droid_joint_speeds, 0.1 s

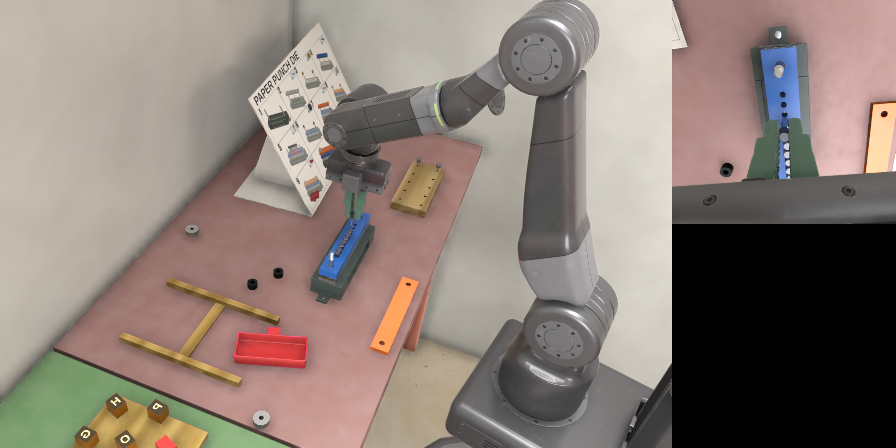R joints -2 27 94 0 59 -101, 498 -51 114, 0 0 -100, -97 -23 0, 8. Torso joints 383. Base. Camera 18 801 908, 40 -65 -65, -82 -57 7

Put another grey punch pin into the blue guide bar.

[0.00, 0.01, 0.02, 0.00, -0.03, 0.00, 1.00, 0.000, 0.000, 0.000, 0.00]
